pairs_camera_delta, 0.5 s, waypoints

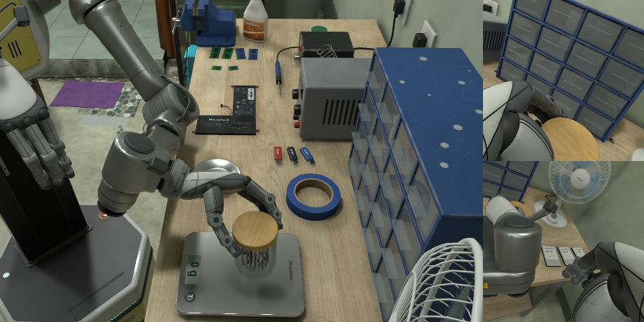R -302 -13 660, 0 72 69, 69 50 -52, 104, tips 9 -10 133, 25 112 135, 7 113 135, -11 113 131. L 23 120 705, 53 84 -10, -78 43 -45, 65, tips 12 -9 134, 25 -89 135, 6 -91 136, -12 -89 131. Camera 697, 0 -73 -69

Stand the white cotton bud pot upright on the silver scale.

R: position x=+0 y=+0 z=+0 rotation rx=-0.1 ry=+0.1 rz=+0.0 | L: position x=-25 y=+11 z=+16 rotation rx=+0.1 ry=+1.2 rz=+1.2 grip=-15 thumb thumb_x=+1 thumb_y=-23 thumb_z=-3 index index_x=-1 index_y=+12 index_z=-1 middle middle_x=+0 middle_y=+8 middle_z=-1 ring ring_x=+1 ring_y=+3 ring_z=+0
